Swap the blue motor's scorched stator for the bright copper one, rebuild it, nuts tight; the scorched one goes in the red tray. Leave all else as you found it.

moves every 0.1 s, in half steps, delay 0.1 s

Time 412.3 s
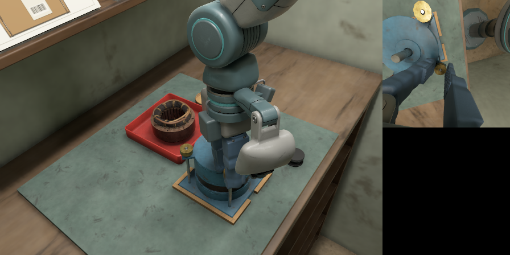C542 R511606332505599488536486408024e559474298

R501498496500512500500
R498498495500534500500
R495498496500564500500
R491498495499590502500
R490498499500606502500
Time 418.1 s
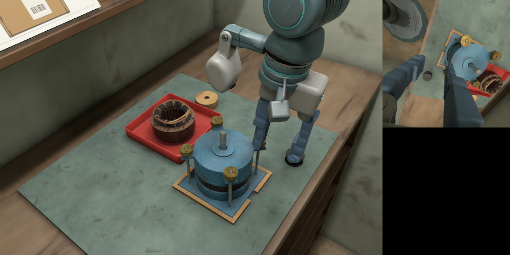C542 R526599347490599505411489544046e575466294

R546496518500398496500
R546500517501398496500
R544504517502400496500
R542512515501400496500
R537520515501400496500
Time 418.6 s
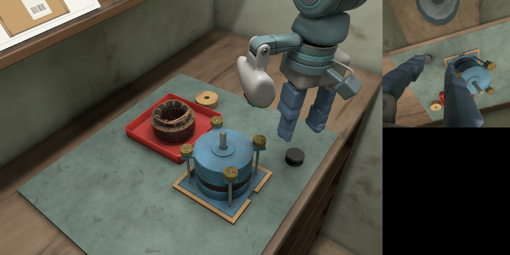C542 R537599352491600497409491459046e579467298

R533530511502398497500
R528536510504398498500
R526538509503400497500
R526540508503400498500
R527542509504400499500
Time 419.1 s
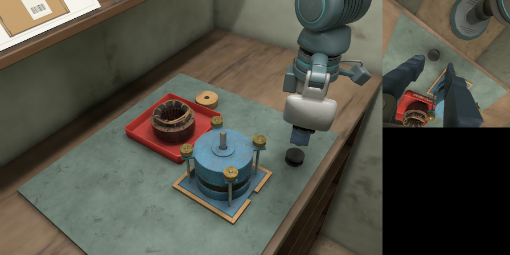C542 R544608356498600493475493403046e577471306

R526542510504400499500
R526542508504400498500
R525540509504402499500
R522534508504412501500
R518528508502428501500
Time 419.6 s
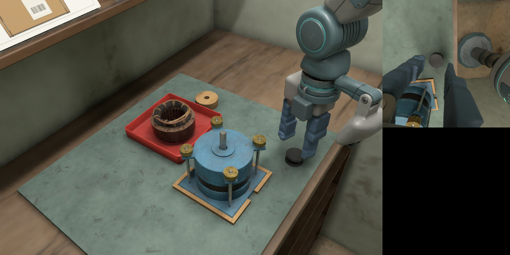C542 R550619358503600496558495419046e574476314

R510516503503458500500
R503504500503484500500
hold
R502496496500500500500
hold
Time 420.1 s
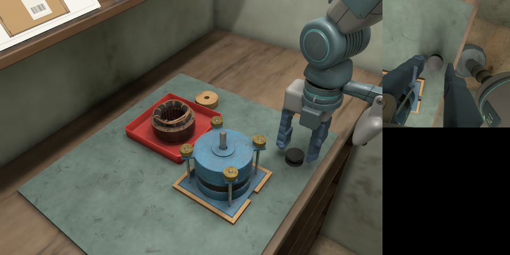C542 R552622360503600498577496436046e574478316

R502498499
hold
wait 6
R497514500
R494530505
R494536505
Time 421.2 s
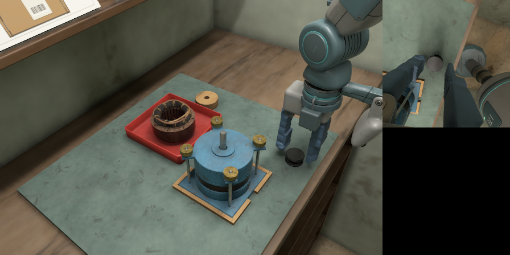C542 R552624360503600497577496436046e574478317

R495528504
R499516498
hold
hold
R502498496500500500460
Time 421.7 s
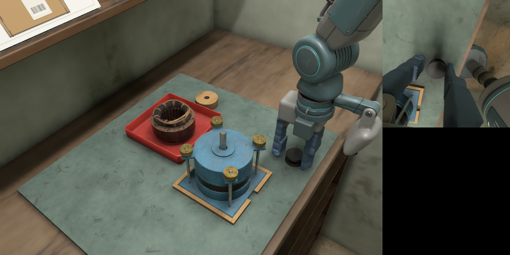C542 R550630361503600498577496436046e571483322

R502498496500500500460
R500498497500500500460
R502498499500500500490
R502498499500500500490
R502498499500500500490
hold
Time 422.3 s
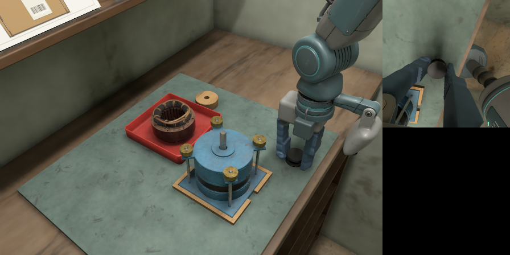C542 R550630361503600497577496436035e571483322

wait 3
R497470497
R491440495
R474410488
R457396483
R445386481
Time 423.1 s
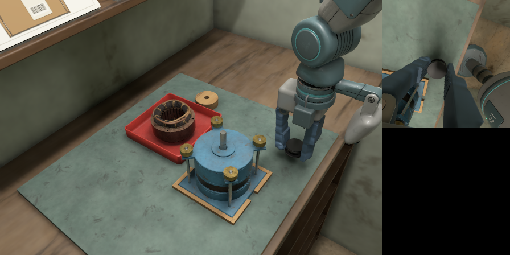C542 R548620360503600498577496436035e573477315

R439382480
R435388478
R428402476
R410446471
R394490466
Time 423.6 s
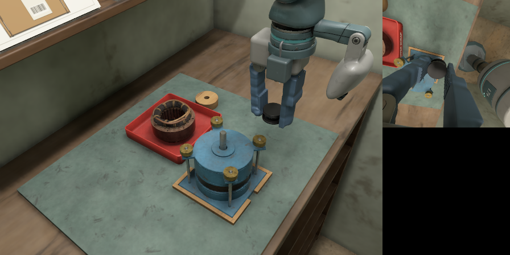C542 R532592355503600498577496436035e575468299

R401514468
R424512475
R462504485
hold
hold
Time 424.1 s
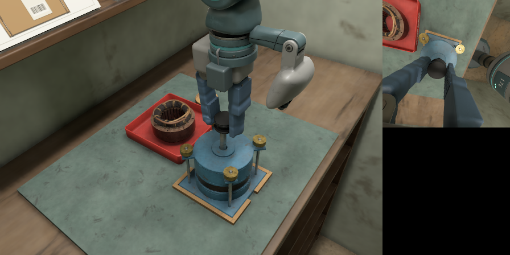C542 R512593349504600497577495436035e565472298

hold
hold
hold
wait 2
R499504498491500489500
R497508500482500478500
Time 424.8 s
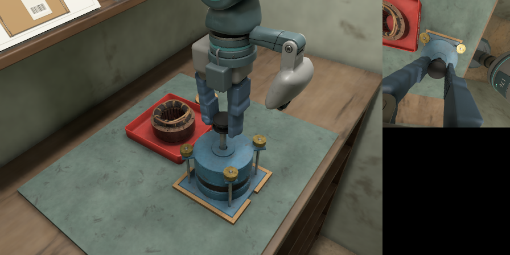C542 R512593349503600497577496436035e565472299

R496512501482500478500
R499508498490500488500
R505502493
R508500491
R509502492
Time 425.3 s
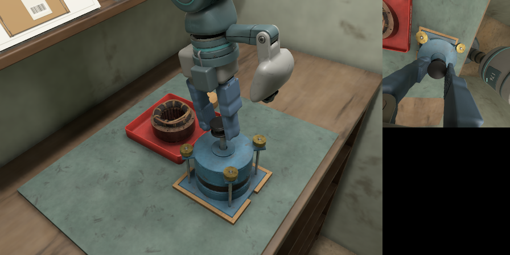C542 R511595350516598487575480438035e558478304

R508500494501500502500
R506502495508500509500
R503502497513500515500
R502502499514500517500
R499504498513500515500
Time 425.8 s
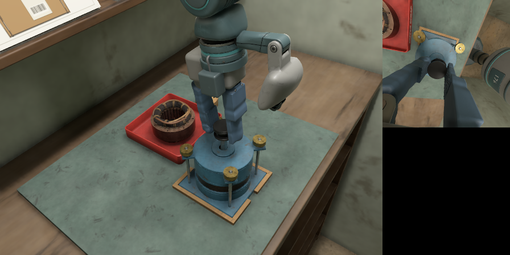C542 R512596349510599491576487437035e561475302

R499502498
hold
hold
R502498499501500502500
hold
